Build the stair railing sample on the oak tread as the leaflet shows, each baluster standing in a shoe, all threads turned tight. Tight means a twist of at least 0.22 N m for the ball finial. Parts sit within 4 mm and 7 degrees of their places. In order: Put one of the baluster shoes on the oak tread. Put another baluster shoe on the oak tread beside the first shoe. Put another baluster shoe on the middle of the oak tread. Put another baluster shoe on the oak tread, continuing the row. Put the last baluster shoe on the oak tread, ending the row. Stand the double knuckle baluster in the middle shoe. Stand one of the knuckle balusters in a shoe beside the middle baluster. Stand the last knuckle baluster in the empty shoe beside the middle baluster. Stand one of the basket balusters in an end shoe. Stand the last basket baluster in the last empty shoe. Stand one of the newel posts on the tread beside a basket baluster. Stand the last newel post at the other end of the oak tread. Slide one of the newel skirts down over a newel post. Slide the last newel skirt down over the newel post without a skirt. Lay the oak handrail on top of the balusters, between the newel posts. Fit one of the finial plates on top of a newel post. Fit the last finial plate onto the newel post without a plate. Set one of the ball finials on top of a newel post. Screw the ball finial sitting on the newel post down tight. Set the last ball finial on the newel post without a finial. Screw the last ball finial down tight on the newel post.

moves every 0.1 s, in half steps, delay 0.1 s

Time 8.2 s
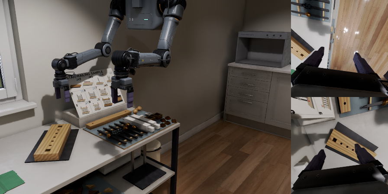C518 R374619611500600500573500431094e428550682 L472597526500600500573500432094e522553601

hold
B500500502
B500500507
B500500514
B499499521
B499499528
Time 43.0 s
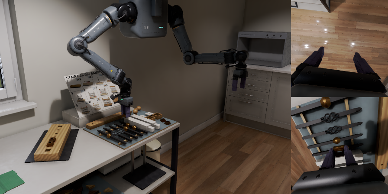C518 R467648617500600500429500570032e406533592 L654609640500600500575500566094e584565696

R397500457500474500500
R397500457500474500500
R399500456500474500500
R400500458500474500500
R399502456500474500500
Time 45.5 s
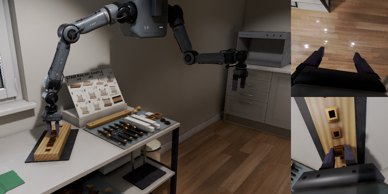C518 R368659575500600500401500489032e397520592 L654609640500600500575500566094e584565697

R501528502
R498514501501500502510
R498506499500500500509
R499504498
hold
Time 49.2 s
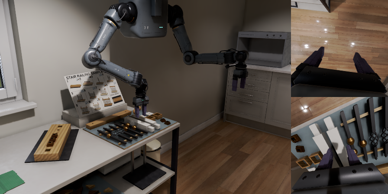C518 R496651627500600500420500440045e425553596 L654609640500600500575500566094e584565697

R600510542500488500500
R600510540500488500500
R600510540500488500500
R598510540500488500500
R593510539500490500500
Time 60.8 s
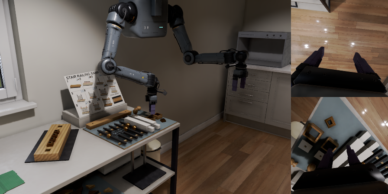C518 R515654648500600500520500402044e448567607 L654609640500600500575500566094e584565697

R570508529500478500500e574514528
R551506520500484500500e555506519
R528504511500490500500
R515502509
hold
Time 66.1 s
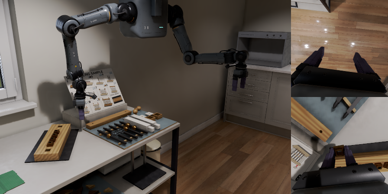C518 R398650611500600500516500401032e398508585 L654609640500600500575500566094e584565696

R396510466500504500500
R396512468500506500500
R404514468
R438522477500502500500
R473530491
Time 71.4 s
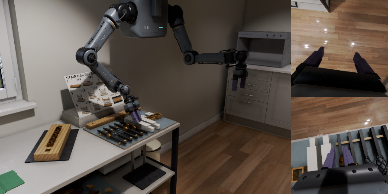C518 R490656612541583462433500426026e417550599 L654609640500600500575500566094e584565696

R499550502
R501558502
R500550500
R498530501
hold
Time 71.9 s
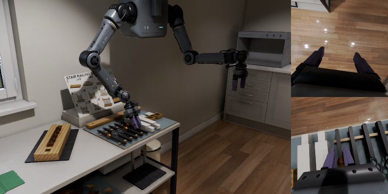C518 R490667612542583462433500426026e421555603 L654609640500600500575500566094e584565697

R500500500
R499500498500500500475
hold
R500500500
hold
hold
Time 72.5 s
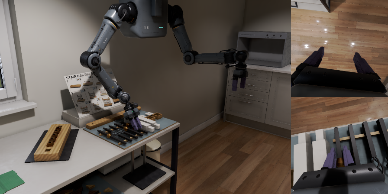C518 R490668612541583462433500426013e422556603 L654609640500600500575500566094e584565696

hold
hold
hold
R500476500e496490486
R498450499501500502500
R486430493502498506500
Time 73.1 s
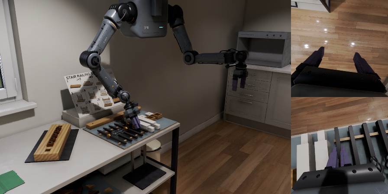C518 R490663612541583462433500426012e420553600 L654609640500600500575500566094e584565697

R466422490503494512500
R442436482506490521500
R423460477510488528500
R416474473510486530500
R412476474511486532500
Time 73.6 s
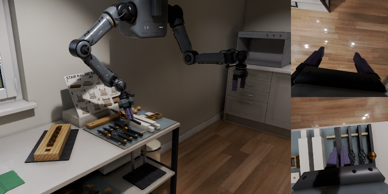C518 R474648607526592471441492420012e409534589 L654609640500600500575500566094e584565696

R410478474511486532500
R408480475511486534500
R410480474511488534500
R408480475511488534500
R408482473511486532500
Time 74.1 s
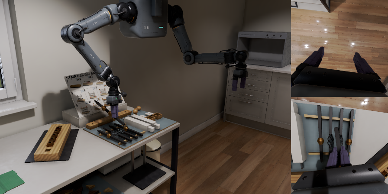C518 R449642601500598482455484412012e404515582 L654609640500600500575500566094e584565696

R408484473511486534500
R408484473511486534500
R408484473511488534500
R407486471511488534500
R407488471511486534500
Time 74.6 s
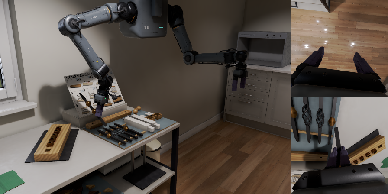C518 R427638594475596490471482406012e402508581 L654609640500600500575500566094e584565696

R410488472511486534500
R410488472509486535500
R409490470509488535500
R408490473511488534500
R410490472511486532500
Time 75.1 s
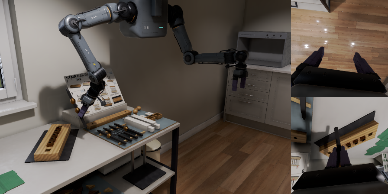C518 R403635587448585494489486402012e403508580 L654609640500600500575500566094e584565696

R409492470509486533500
R410492472509486535500
R412494472511486534500
R411496470511486534500
R418498472508488531500e522540498
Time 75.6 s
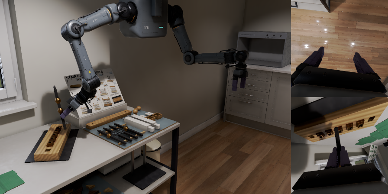C518 R376633578424564493507497400012e406517580 L654609640500600500575500566094e584565697

R446512483506492521500
R477524490501496510500
R493522498
R498512499501500502500
R498504499
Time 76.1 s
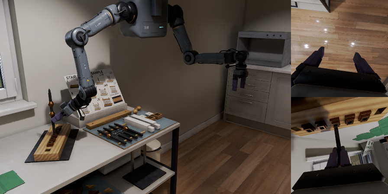C518 R368638576418556491511500401012e410524581 L654609640500600500575500566094e584565697

hold
hold
hold
R500504500
R500510500498498501500
R498520501
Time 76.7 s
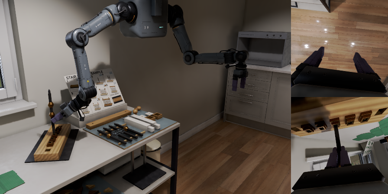C518 R368639576418556491511500401012e411526581 L654609640500600500575500566094e584565696

R498526501
R500522500
R502516499
R500512500
R500510500
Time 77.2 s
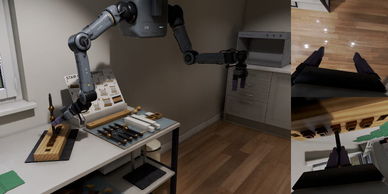C518 R368644576418556490512500401012e413530582 L654609640500600500575500566094e584565696

R500506500
hold
hold
hold
R499514498
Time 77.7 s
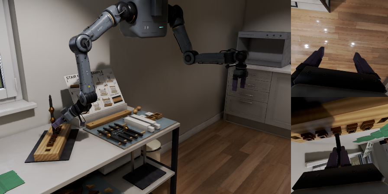C518 R368646576418556490512499401012e414532582 L654609640500600500575500566094e584565696

R499530498
R500536500
R500532500500500500500
R500520500
R500510500500500500510
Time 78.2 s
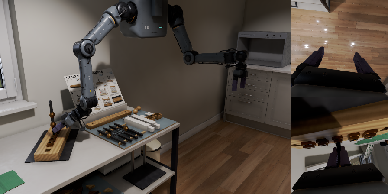C518 R368654576418556490511500401012e418538585 L654609640500600500575500566094e584565697

R500504500500500500509
R500502500
hold
hold
hold
hold
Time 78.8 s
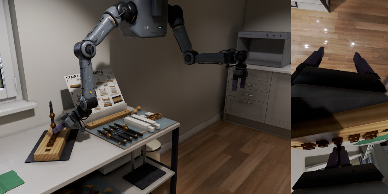C518 R368654576418556490511500401019e419540585 L654609640500600500575500566094e584565697

hold
hold
hold
R521486503
R545470505
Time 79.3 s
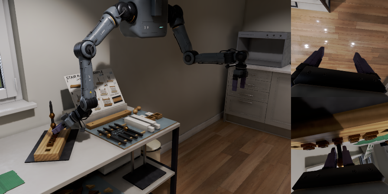C518 R368655576418556490511500401021e419540585 L654609640500600500575500566094e584565696

R568462505498502494500
R579460508496506486504
R574470507492510479500
R566484505490514472500
R559494505489516468500
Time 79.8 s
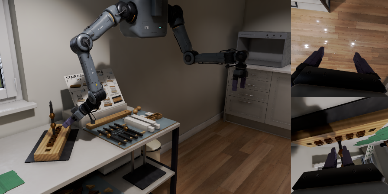C518 R387645578425566492506495400026e413527580 L654609640500600500575500566094e584565696

R556498502489514468500
R556502502491514467500
R557502503491514467500
R556502502489514466500
R556502502489514466500
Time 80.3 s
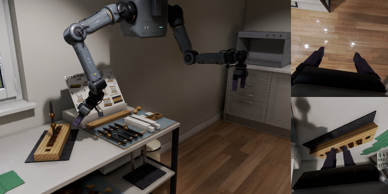C518 R401645578445583494491486401025e408518580 L654609640500600500575500566094e584565696

R556504502491514465500
R557506503491514467500
R556506502489514468500
R556508502489514466500
R556508502491514465500
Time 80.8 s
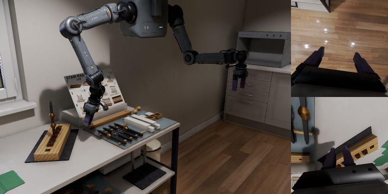C518 R419646579475596489471482406025e403509581 L654609640500600500575500566094e584565696

R558508501491514465500
R558510499489514468500
R556512500489514468500
R556512502489514466500
R556512500489514466500
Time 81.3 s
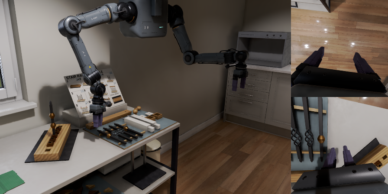C518 R433649579501598482455485412025e402510582 L654609640500600500575500566094e584565696

R556516502489514468500
R558516499489514468500
R558516499489514466500
R554516500489512468500
R548514502490512472500
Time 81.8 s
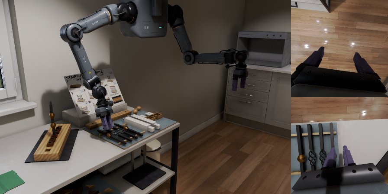C518 R450653578530590469438494422025e404521586 L654609640500600500575500566094e584565696

R539512500492510477500
R525508500496506485500
R512504499498502492500
R504502499497502497500
hold
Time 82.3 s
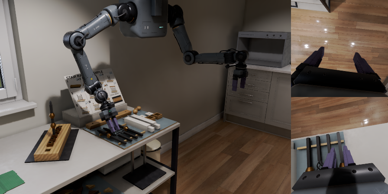C518 R458655578541583463433500426025e405528589 L654609640500600500575500566094e584565697

R501500502500500500500
hold
R499504498
R498526501
R498548501
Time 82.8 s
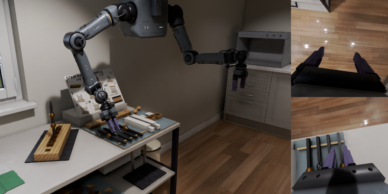C518 R458656578541583462433500426025e406530589 L654609640500600500575500566094e584565696

R501556502
R500550500501500502500
R498530499
hold
hold
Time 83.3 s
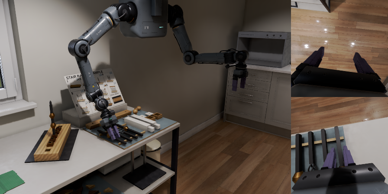C518 R458668578541583462433500426025e410538593 L654609640500600500575500566094e584565697

R500500500500500500475
hold
hold
hold
R500502500
hold
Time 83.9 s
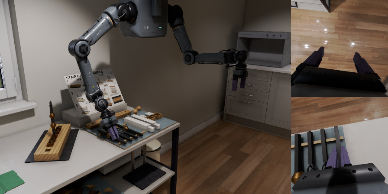C518 R458668578541583462433500426013e410538593 L654609640500600500575500566094e584565696

hold
hold
R500476500
R498448501501500502500
R484426496504496507500
R473418493506492515500
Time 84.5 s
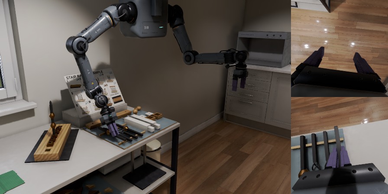C518 R457661578540584463433499426012e407534591 L654609640500600500575500566094e584565697

R459434492508490523500
R450458493510486530500
R444472492511486532500
R442474491511486532500
R440476491511486534500
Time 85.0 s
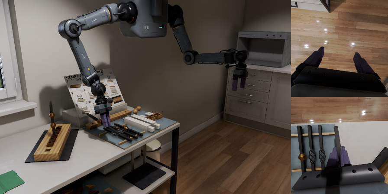C518 R442646576518595475445489417012e401509583 L654609640500600500575500566094e584565696

R444476490511486534500
R443478488511486534500
R441480489511486534500
R441480489511486532500
R442482491511486534500
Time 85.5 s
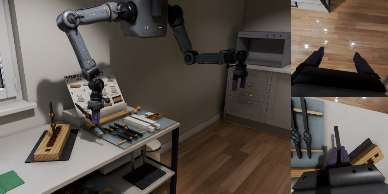C518 R428641574493599485459484410012e401502581 L654609640500600500575500566094e584565697

R441482489511486534500
R441484489511486534500
R441484489509486535500
R443486488509486535500
R443488488511486534500
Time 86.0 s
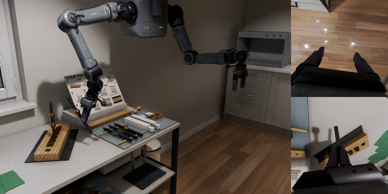C518 R412636571464593492478483404012e402503580 L654609640500600500575500566094e584565697

R441488487511486534500
R443488488511486534500
R443490488511486534500
R443492488509486535500
R443492488509486533500
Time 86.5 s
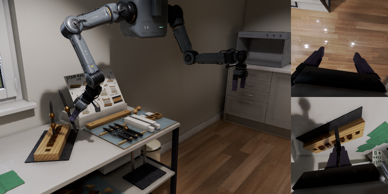C518 R396633568438578494496489401012e405511579 L654609640500600500575500566094e584565697

R443494488511486532500e527540493
R438496485511486532500
R425500483508488529500
R414506488506490521500
R433514491503494512500
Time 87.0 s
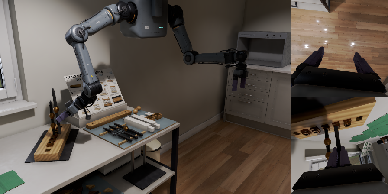C518 R375633564418557491510500401012e411522579 L654609640500600500575500566094e584565696

R464522495
R487518497
R492508500
R496502499
hold
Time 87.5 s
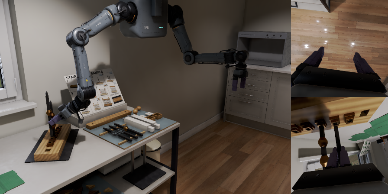C518 R369636563418556491511500401012e412524579 L654609640500600500575500566094e584565697

hold
hold
R500506500
R501514502
R501522502
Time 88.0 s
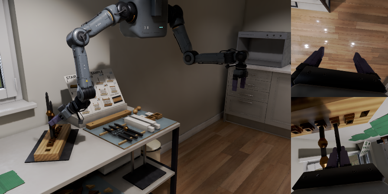C518 R370638563418556491511500401012e412526580 L654609640500600500575500566094e584565696

R500528500
R500524500
R500516500
R500510500
R499510498
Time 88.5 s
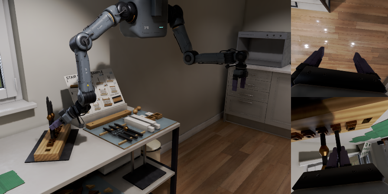C518 R370643563418556491511500401012e415530581 L654609640500600500575500566094e584565697

hold
hold
hold
R500514500
R500530500
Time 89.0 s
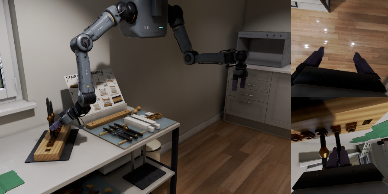C518 R370645563418556491511500401012e416532581 L654609640500600500575500566094e584565697

R502536501
R502534499
R500522500
R500510500500500500510
R500504500500500500509
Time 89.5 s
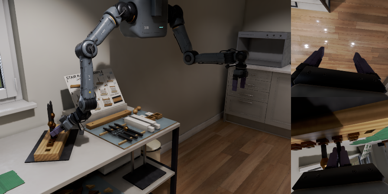C518 R370653563417556491511500401012e421540584 L654609640500600500575500566094e584565697

hold
hold
hold
hold
hold
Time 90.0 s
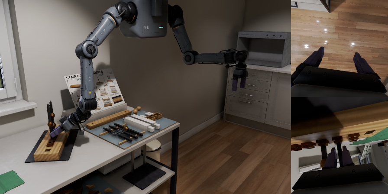C518 R370653563417556491511500401021e422540584 L654609640500600500575500566094e584565697

hold
R521486503
R545472507499502498500
R569462509498504494500
R583458515495506489504
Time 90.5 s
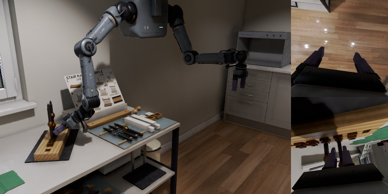C518 R376649564418557491510500401021e420537582 L654609640500600500575500566094e584565696

R585470525493508481500
R579486531491512473500
R573496534489516468500
R573500532491516465500
R575502532491514465500
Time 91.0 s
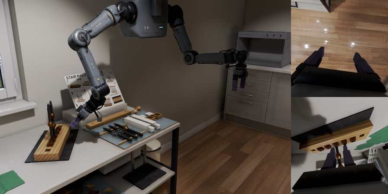C518 R398644572432573493499490400025e414526579 L654609640500600500575500566094e584565696

R575502532489514466500
R575504532489516468500
R575504532491516465500
R575506532491514465500
R572506530489514466500
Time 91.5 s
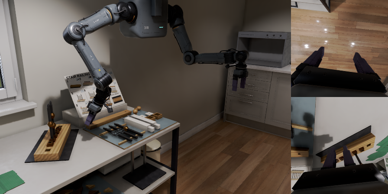C518 R419645580458590493481484403025e408518580 L654609640500600500575500566094e584565696

R574508530489514466500
R574508530489514466500
R574510530491514465500
R574512530491514465500
R574512530489514466500
